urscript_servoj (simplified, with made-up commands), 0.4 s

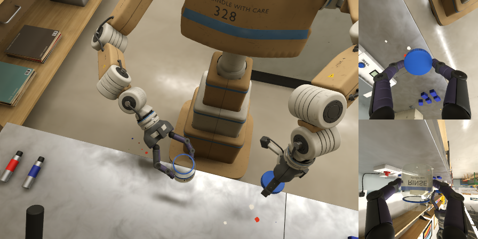R joints 46 30 -42 86 -52 -11 -39, 531 -89 998, 44 72 -53, -85 53 1, 62, tips 0 -42 146, 0 36 146. L joints 109 0 -130 52 -65 36 117, 527 167 1037, 7 -2 -100, -88 47 -7, 52, tips 0 35 146, 0 -34 146. Torso joints 576. Camera 793 -35 1731, -48 -12 -87, -25 97 1
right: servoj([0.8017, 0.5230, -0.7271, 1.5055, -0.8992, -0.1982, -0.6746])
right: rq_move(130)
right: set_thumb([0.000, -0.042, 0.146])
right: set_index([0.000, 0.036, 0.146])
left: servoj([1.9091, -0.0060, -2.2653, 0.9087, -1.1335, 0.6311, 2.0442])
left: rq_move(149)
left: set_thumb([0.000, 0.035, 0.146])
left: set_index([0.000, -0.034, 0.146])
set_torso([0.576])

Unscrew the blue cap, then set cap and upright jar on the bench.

right: servoj([0.7871, 0.5453, -0.6531, 1.4229, -0.8242, -0.2756, -0.6707])
right: rq_move(159)
right: set_thumb([0.000, -0.006, 0.135])
right: set_index([0.000, -0.012, 0.125])
left: servoj([1.7308, 0.0216, -2.3003, 0.7532, -1.0340, 0.5477, 1.9486])
left: rq_move(179)
left: set_thumb([0.000, 0.001, 0.133])
left: set_index([0.000, 0.015, 0.124])
set_torso([0.571])
